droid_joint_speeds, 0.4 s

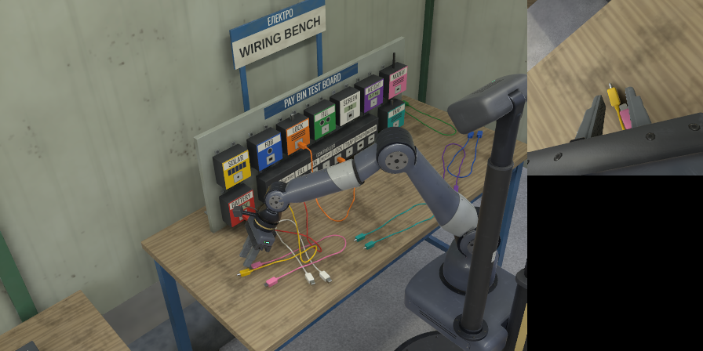R joints -48 44 66 15 42 -29, 466 503 57, 19 47 -86, 93 -37 1, 31. Torso joints 405. Base. Camera -602 1150 1242, 67 -46 -58, -62 -78 -8

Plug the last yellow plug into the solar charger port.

[0.00, 0.03, -0.01, 0.04, 0.00, -0.08, 0.67, 0.000, 0.000, 0.000, 0.000]
